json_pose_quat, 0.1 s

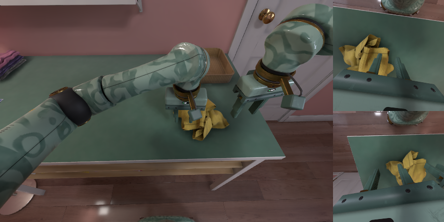R 429 -227 139, 1 0 -100, -23 97 0, 51. L 448 -58 75, 0 -5 -100, 8 100 -5, 37. Base. Head 0 52. Camera 181 0 455, 62 0 -78, 0 -100 0
{"right": {"position": [0.429, -0.227, 0.139], "rotation": [0.003, -0.115, 0.993, -0.001], "gripper": 0.051}, "left": {"position": [0.448, -0.058, 0.075], "rotation": [0.000, -0.041, -0.999, 0.023], "gripper": 0.037}, "base": [0.000, 0.000, 0.000], "head": [-0.001, 0.902]}

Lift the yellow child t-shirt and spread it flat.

{"right": {"position": [0.434, -0.248, 0.139], "rotation": [0.002, -0.128, 0.992, -0.001]}, "left": {"position": [0.448, -0.063, 0.056], "rotation": [0.000, -0.015, -1.000, 0.023]}}
